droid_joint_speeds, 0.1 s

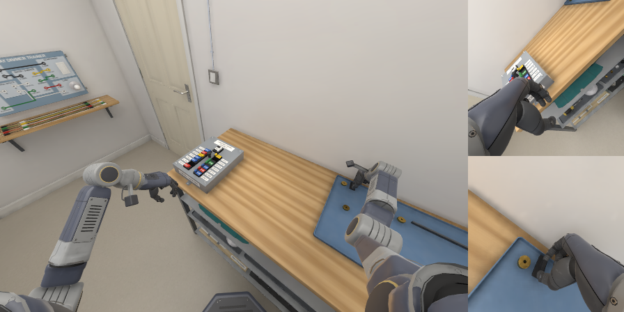R joints 44 55 1 31 4 -49 -7, 565 -640 28, 0 0 -100, 78 -62 0, 11, tips 15 29 124, 15 66 125, 6 44 67, -10 40 60, -21 40 54. L joints 63 42 -59 99 64 -88 -37, 470 240 138, 0 0 -100, -62 78 0, 29, tips 15 -25 125, 24 -69 126, 6 -69 125, -10 -41 66, -21 -39 59. Torso joints 656. Base. Head -3 43. Camera 117 -5 672, 73 -4 -68, -5 -100 0

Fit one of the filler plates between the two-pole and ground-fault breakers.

[-0.02, -0.11, -0.01, 0.52, -0.13, -0.40, 0.23, 1.00, 0.000, 0.000, 0.000, 0.000, 0.000, 0.000, 0.000, 0.000, -0.009, 0.000, 0.000, 0.000, 0.000, 0.000, 0.000, 0.00, 0.00, 0.00, 0.00, 0.00, 0.00, 0.00, 0.70, 0.000, 0.000, 0.000, 0.000, 0.000, 0.000, 0.000, 0.000, 0.000, 0.000, 0.000, 0.000, 0.000, 0.000, 0.000, -0.001, 0.000, 0.000, 0.00, 0.00, 0.00]
